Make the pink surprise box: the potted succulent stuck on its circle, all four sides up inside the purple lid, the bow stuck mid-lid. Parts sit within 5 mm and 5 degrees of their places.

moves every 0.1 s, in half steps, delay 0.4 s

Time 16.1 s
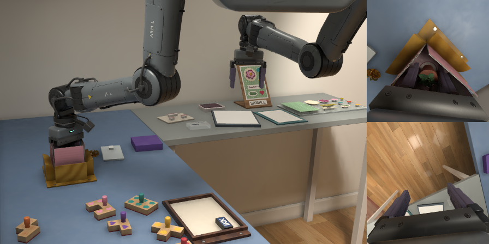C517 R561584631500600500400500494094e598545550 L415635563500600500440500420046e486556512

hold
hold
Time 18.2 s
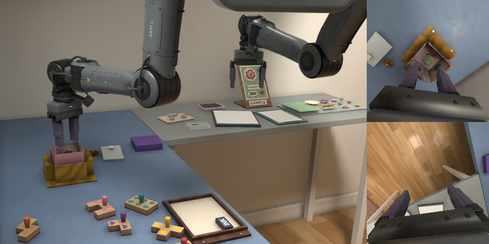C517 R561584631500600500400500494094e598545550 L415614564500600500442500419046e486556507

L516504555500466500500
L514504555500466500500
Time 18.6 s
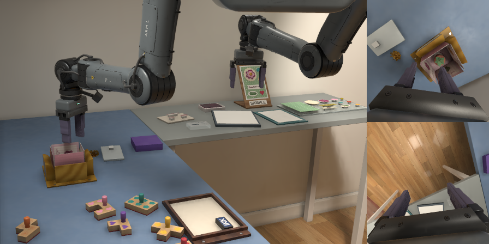C517 R561584631500600500400500494094e598545550 L418615575500600500462500408056e482556512

L515506554500466500500
L514508552500466500500
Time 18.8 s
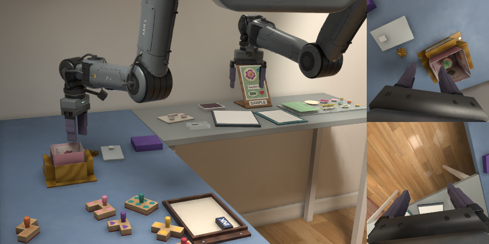C517 R561584631500600500400500494094e598545550 L420615581500600500474500403056e481555515

L513516546500466500500
L512528537500468500500
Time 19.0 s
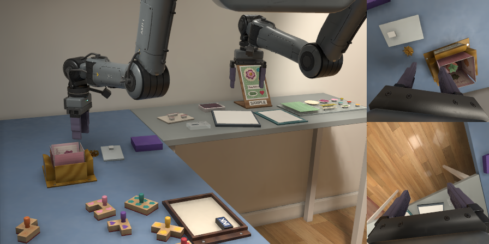C517 R561584631500600500400500494094e598545550 L422616587500600500487500401056e479554519

L510548529502480499500
L506562522
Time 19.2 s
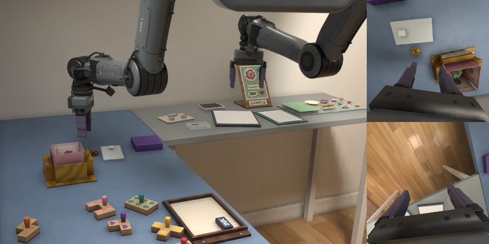C517 R561584631500600500400500494094e598545550 L423616592500600500500500400056e478553524

L505556513500498500500
L503538505
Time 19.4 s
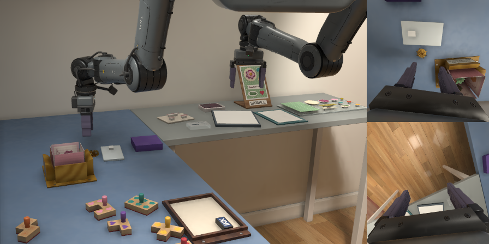C517 R561584631500600500400500494094e598545550 L424618598500600499513499401056e478552529

L500518500
L500506500
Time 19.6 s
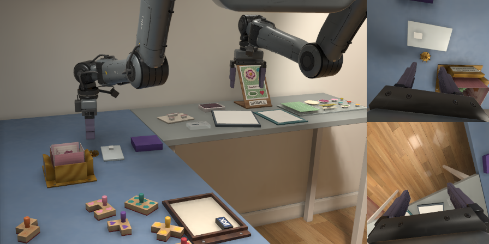C517 R561584631500600500400500494094e598545550 L426623601500600500522500402056e479550534

L500502500
hold
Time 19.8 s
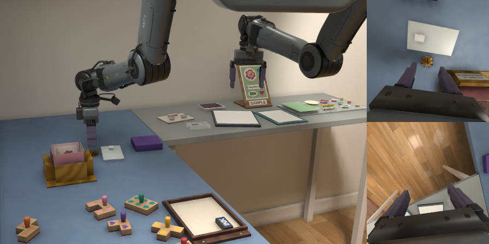C517 R561584631500600500400500494094e598545550 L426629603501600499523499403056e480549538

hold
L498514501501500502497
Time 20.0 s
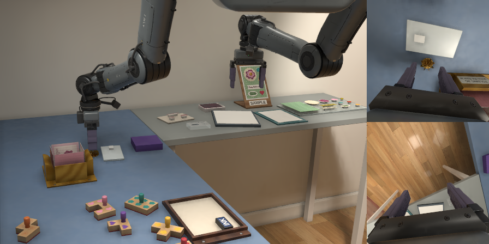C517 R561584631500600500400500494094e598545550 L426632603500600499523499403056e480548539

L498528501
L500532500
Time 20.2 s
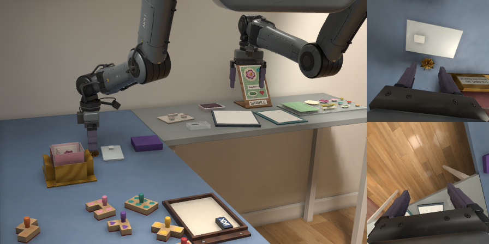C517 R561584631500600500400500494094e598545550 L426632603500600500523500403056e480548539

L498526501
L498516501500500500497
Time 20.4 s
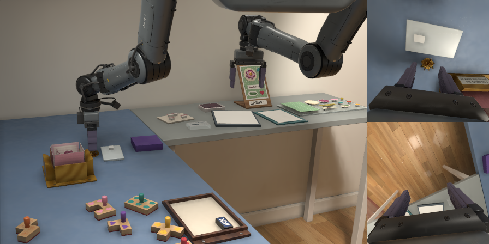C517 R561584631500600500400500494094e598545550 L426632603500600500523500403056e480548539

hold
L501500502500500500497
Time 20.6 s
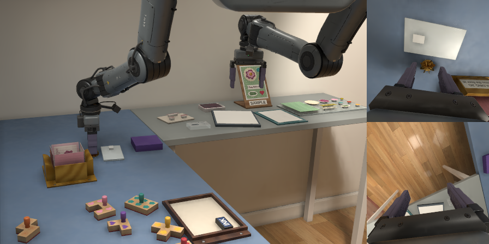C517 R561584631500600500400500494094e598545550 L426636603500600500523500403054e480548540

hold
L500500500500500500497
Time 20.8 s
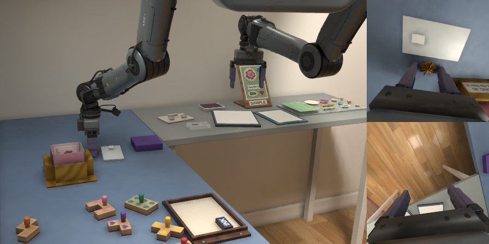C517 R561584631500600500400500494094e598545550 L426639603500600500523500403050e479547542

hold
L500498500500502500497
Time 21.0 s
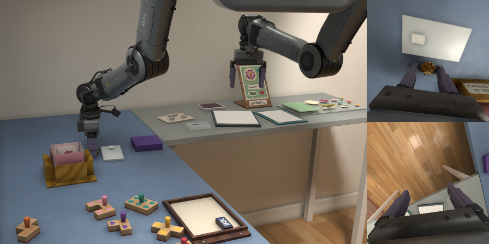C517 R561584631500600500400500494094e598545550 L426639603500600500523500403047e478547542

hold
L500500500500500500497
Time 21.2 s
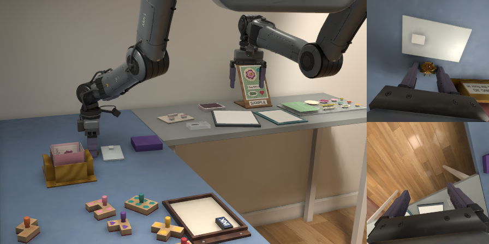C517 R561584631500600500400500494094e598545550 L426639603500600500523500403044e478547542

hold
L500500500500500500497
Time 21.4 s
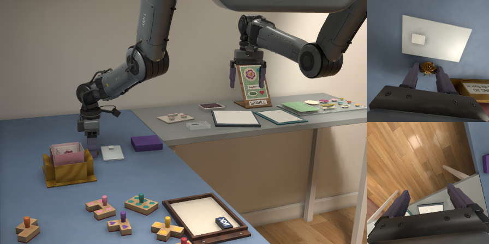C517 R561584631500600500400500494094e598545550 L426639603500600500523500403041e478547542

hold
L500500500500500500497
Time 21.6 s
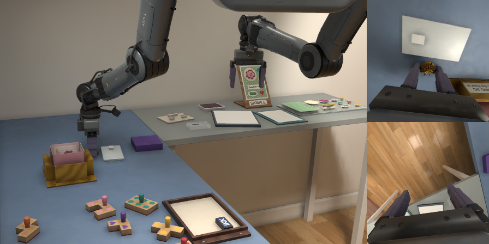C517 R561584631500600500400500494094e598545550 L426639603500600500522500402038e478547542

hold
hold
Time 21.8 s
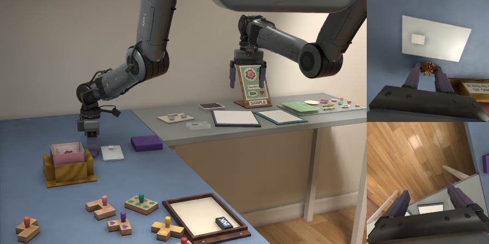C517 R561584631500600500400500494094e598545550 L426639603500600500522500403037e478547542

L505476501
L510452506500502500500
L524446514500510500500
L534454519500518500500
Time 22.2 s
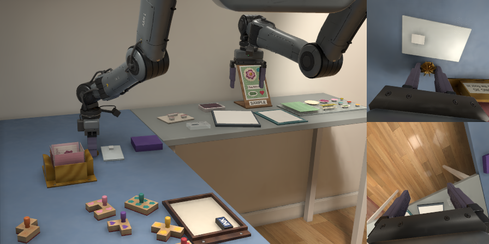C517 R561584631500600500400500494094e598545550 L426639603500600500522500403037e478547542

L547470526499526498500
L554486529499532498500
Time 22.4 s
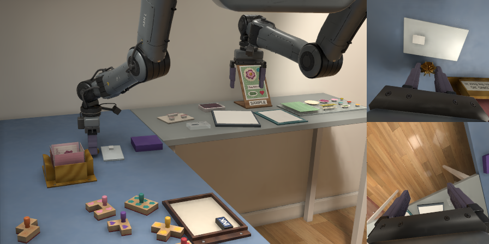C517 R561584631500600500400500494094e598545550 L427635603500600500522500402037e479547541

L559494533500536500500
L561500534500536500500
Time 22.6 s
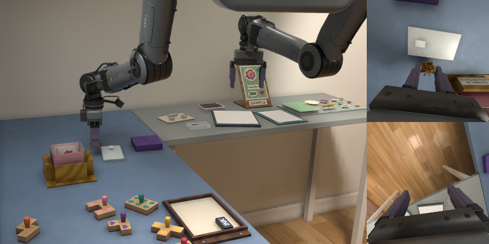C517 R561584631500600500400500494094e598545550 L430629605499600500517500401037e481548539

L562500535500534500500
L561500536500534500500
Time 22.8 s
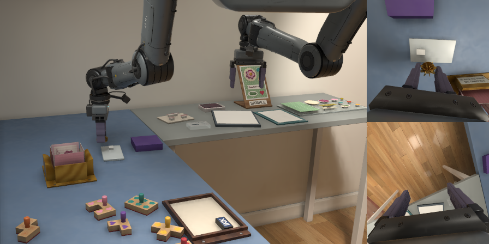C517 R561584631500600500400500494094e598545550 L435627608500600500507500400037e482549538

L561500534502534499500
L561500534502534499500
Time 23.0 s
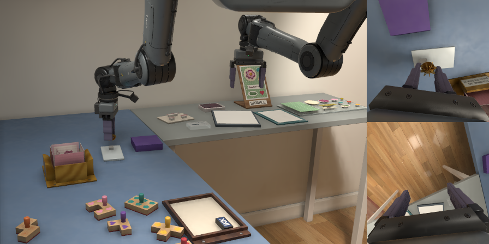C517 R561584631500600500400500494094e598545550 L442626612500600500493500400037e484549538

L562500535500534500500
L557500534500534500500
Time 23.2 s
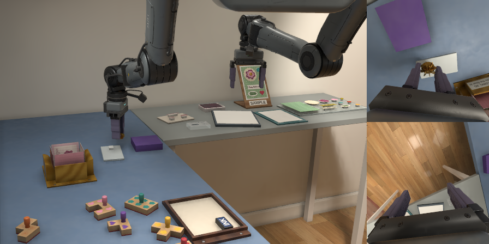C517 R561584631500600500400500494094e598545550 L449626616499600500480500402037e485549538

L547504526499532498500
L537508520500526500500
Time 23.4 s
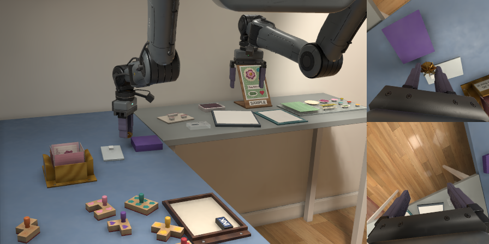C517 R561584631500600500400500494094e598545551 L455626619500600500467500406037e487549539

L528514516500514500500
L520520511
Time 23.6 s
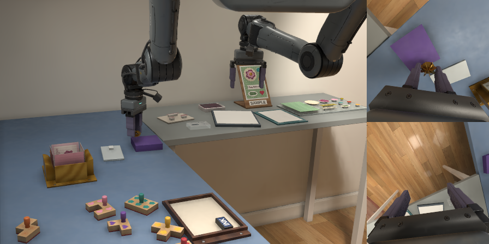C517 R561584631500600500400500494094e598545550 L462626623499600500455500411037e488548541

L510514506
hold
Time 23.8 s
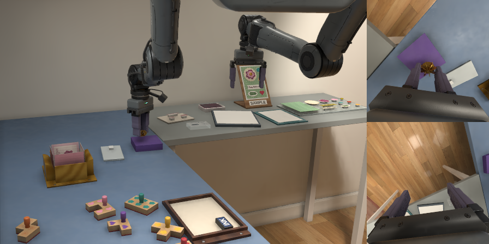C517 R561584631500600500400500494094e598545550 L467627626500600500445500417037e489547543

hold
hold
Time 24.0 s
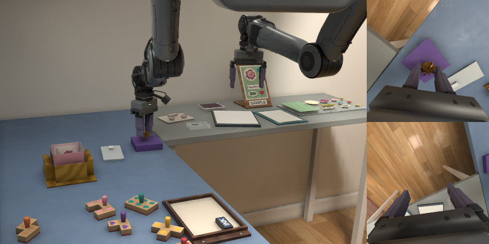C517 R561584631500600500400500494094e598545550 L470629627500600500441499419037e490546545

hold
L498508501
